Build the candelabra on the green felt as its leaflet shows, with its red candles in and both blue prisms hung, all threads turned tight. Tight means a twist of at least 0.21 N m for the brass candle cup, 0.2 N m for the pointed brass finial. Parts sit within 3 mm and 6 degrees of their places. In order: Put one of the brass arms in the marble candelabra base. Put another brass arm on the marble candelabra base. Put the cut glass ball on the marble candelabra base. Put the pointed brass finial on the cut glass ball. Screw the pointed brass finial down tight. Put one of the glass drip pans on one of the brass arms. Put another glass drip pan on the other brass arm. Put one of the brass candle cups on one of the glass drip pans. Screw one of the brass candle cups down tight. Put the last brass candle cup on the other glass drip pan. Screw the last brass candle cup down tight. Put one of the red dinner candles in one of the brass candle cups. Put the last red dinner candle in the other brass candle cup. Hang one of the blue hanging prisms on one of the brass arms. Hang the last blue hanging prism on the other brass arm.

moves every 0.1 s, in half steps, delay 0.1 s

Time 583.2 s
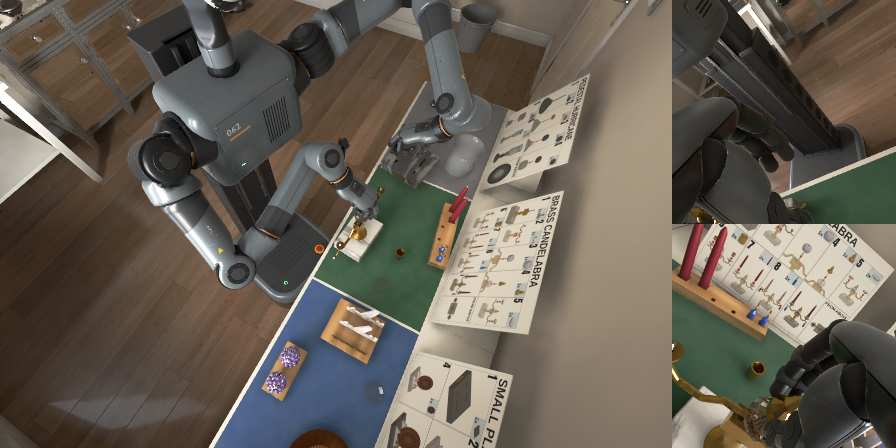C563 R514699364502600502586500449019t515528623i525563625m506564625r487541558e432687317 L548681402499600501597501474045t517484624i526423625m506422625r487460567e540602466

R497498501497500501500
Rt503511497r500501499
hold
R497498501500496500500t502508499i500495499m500494498
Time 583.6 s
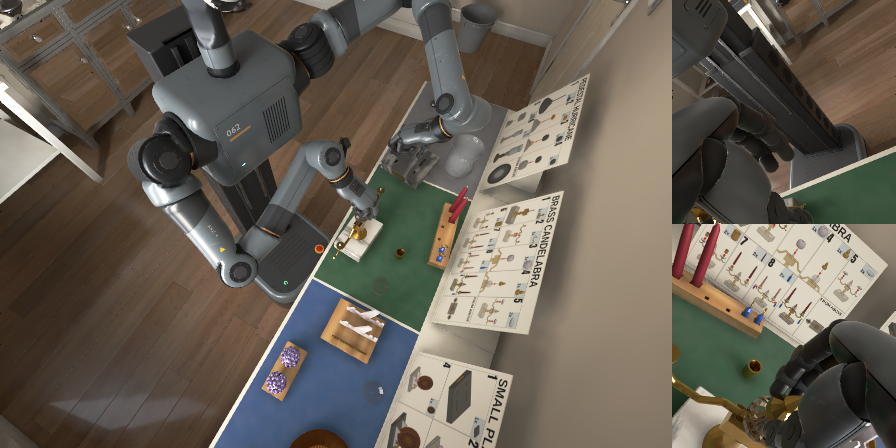C563 R513699364502600501585499447019t516528623i525563625m506564625r487542557e433687318 L548681402499600501597501474045t517484624i526423625m506422625r487460567e540602466

R497498501500482500500t500503500i500498500m500498500
R497498501499462502500t499500500i500501500m500501500r500499501
R497500501499430502500t499499500m500501500
R498500499500404500500t500498499i500501499m500502499e457458427
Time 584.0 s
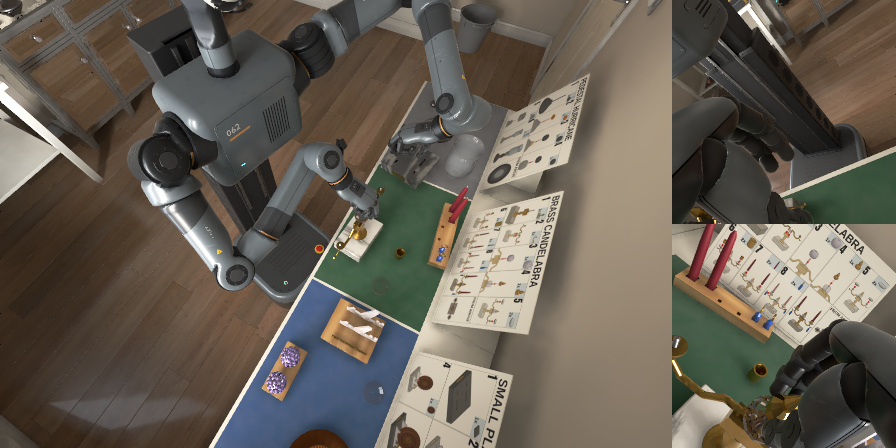C563 R513699364501600501592500460020t516528624i525564625m506565626r486543557e431685314 L548681402499600500597501474045t517484624i526423625m506422625r487460567e540602466

R498500499500394500500t500497500i500502500m500502500
R498500499502392501500i500502500
R499500497502390501500m500501500
R502498496502392501500t500501500i500502500m500502500r500500501
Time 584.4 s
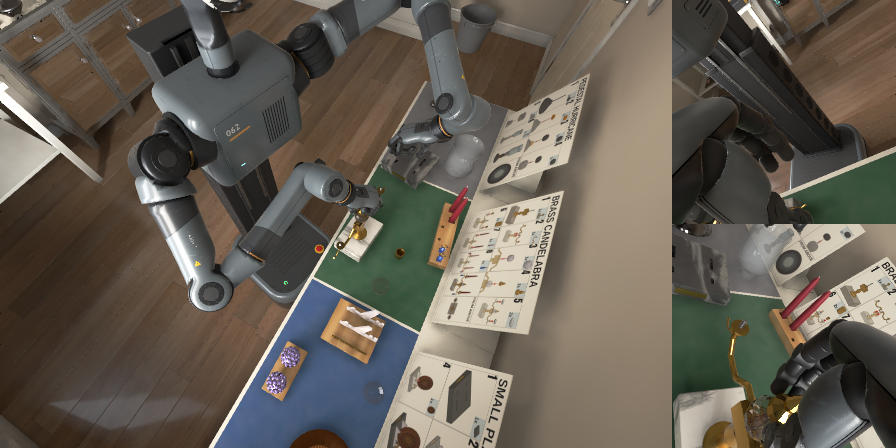C563 R513699365500600501594500535025t516525623i525566625m506567625r487542557e424675300 L547681402499600501597501474045t517484624i526423625m506422625r487460567e540602466

R502498496502392501500t500501500r500500502e543440477
R501498498502392501500t501501500r500499505
R502498501501392503500t501500500m500500499r500499505
R503498499501390503500r500499505
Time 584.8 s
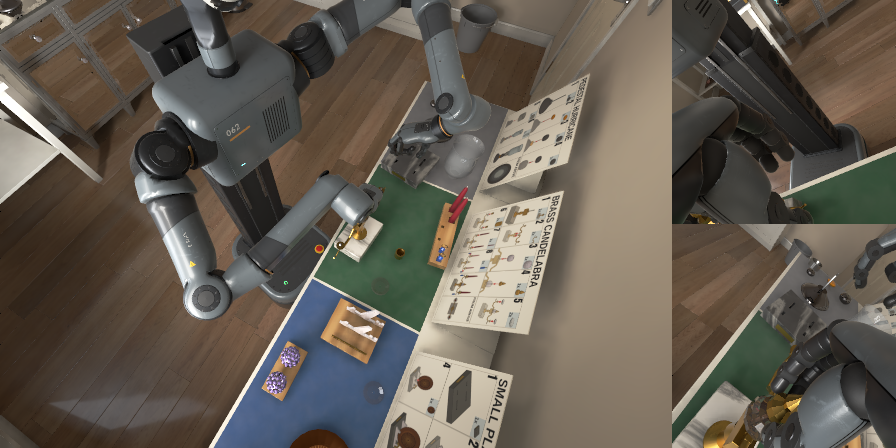C563 R513699364499600500539500592027t516525623i525568625m506569625r487541560e432662294 L547681402500600501597501474045t517484624i526423625m506422625r487460567e540602466

R502498501501390503500r500499504
R500498500499398502500
R500498500499436502500r500500502
R500500500499476502500
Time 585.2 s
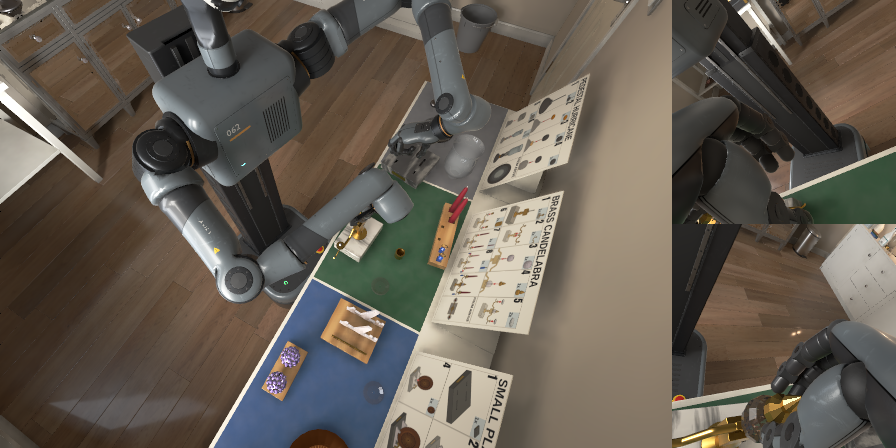C563 R513699364499600500462500592027t517525623i525568625m506569624r487540565e450656301 L548681402499600501597501474045t517484624i526423625m506422625r487460567e540602466

R498500499
hold
hold
hold
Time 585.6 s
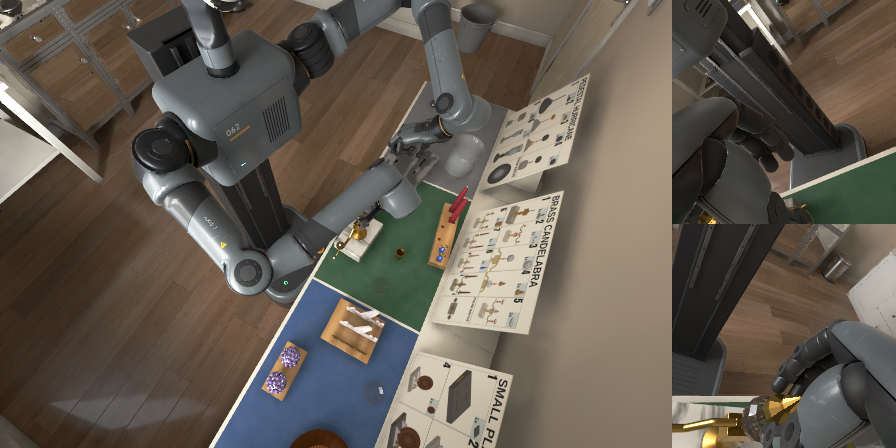C563 R513699364498600500452499588027t517525623i525568625m506569624r487540566e452655303 L547681402499600501597501474045t517484624i526423625m506422625r487460567e540602466

R500500500500506500500t500505500i499495500m500496500
R498500499500516500500
R498500499500534500500t500502500i499494500m500496500
R497500501500552500500t500499500i500499500m500496500
